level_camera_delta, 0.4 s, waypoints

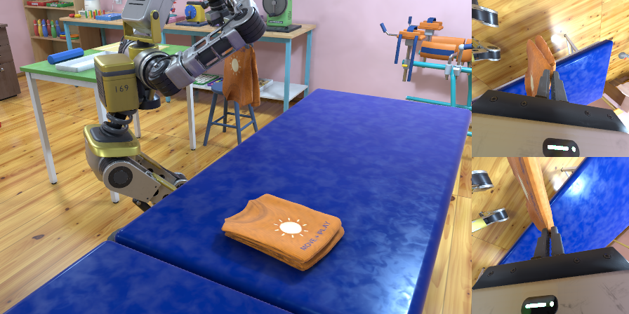R 43 307 1602, 27 95 15, 84 -31 44, 6. L -33 308 1746, 27 95 14, 84 -31 44, 6. Base. Camera 615, -1 43 90, 100 1 0

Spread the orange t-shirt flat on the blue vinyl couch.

R501500499500500500501 L501500500500500500499 B517499447
